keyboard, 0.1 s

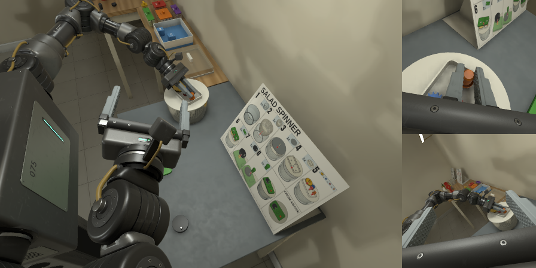R -96 299 290, -2 7 100, 95 31 0, 110. L -51 667 690, 68 57 -45, -55 0 -84, 16. Camera 818, -1 81 59, 100 2 0

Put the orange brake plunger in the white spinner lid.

L> f2 x16
